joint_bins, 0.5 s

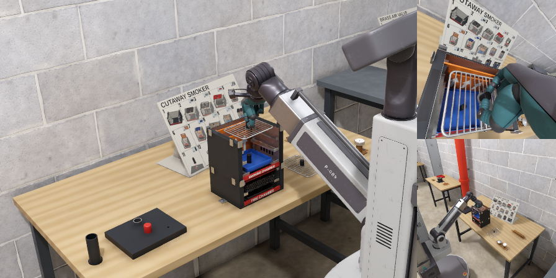R joints -4 123 81 -18 -93 27, 617 0 249, -3 2 -100, 88 -48 -4, 0, tips 17 34 104, 19 60 104, 7 32 70, -8 29 64, -17 31 57. Torso joints 448. Base. Camera -634 1067 959, 74 -53 -41, -60 -80 -6

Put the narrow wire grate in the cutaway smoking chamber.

128 121 118 128 135 130 0 128 128 128 128 128 128 128 128 128 128 128 128 128 128 128 128 128 128 128
